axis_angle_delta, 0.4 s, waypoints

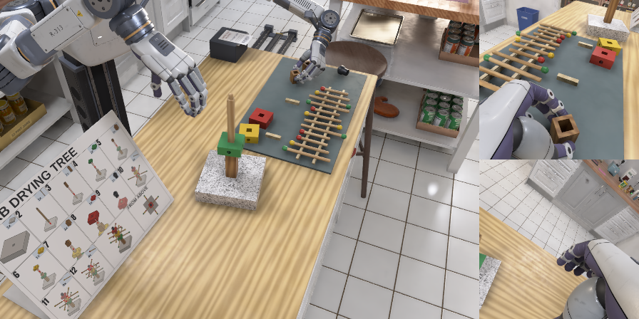R 680 -207 381, -1 0 -100, 95 32 -1, 80, tips 15 -1 124, 21 95 125, 4 94 125, -12 95 122, -28 94 107. L 502 458 33, -37 -59 -72, -85 53 0, 28, tips 15 -25 125, 24 -69 125, 6 -67 126, -10 -40 66, -21 -39 60. Base. Camera 1229 -622 882, -48 52 -70, 73 68 1

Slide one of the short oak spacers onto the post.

right position: 0.0 0.0 0.0; gripper: 8.1; thumb: 0.1 0.0 -0.1; index: 0.0 0.0 0.0; ring: 0.0 -0.1 0.0; little: 0.0 0.1 0.0
left position: 0.0 0.0 0.3; rotation: -0.74 0.33 0.59 0.6; gripper: 2.4; thumb: 0.0 -0.3 0.0; index: 0.0 0.5 0.0; middle: 0.0 0.3 0.0; ring: 0.0 0.0 0.0; little: 0.0 0.0 0.0
base: 0.0 0.0 0.0
